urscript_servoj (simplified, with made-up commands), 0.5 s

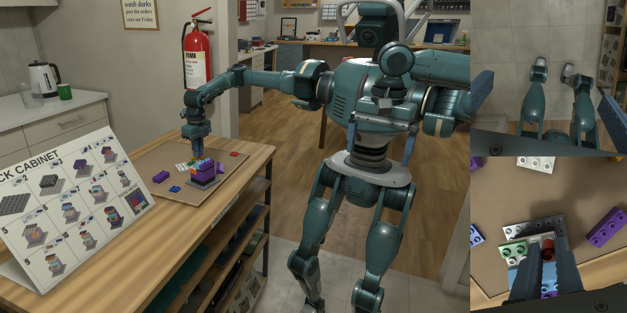R joints 90 91 -95 104 -92 85 100, 358 -494 108, 0 -1 -100, -100 -5 0, 14. L joints 118 40 -93 108 -65 98 -110, 393 140 302, 0 0 -100, 0 -100 0, 110. Torso joints 430. Base. Camera 1107 321 613, -69 -58 -43, -64 77 -1
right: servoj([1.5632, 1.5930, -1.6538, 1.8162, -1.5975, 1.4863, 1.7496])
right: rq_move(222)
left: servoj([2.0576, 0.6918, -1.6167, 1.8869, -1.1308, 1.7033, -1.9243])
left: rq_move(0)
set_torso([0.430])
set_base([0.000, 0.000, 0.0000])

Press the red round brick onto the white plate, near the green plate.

right: servoj([1.5350, 1.5872, -1.6718, 1.8089, -1.6080, 1.4401, 1.7496])
right: rq_move(254)
left: servoj([2.0572, 0.6898, -1.6170, 1.8849, -1.1309, 1.7034, -1.9246])
set_base([0.000, 0.000, 0.0004])
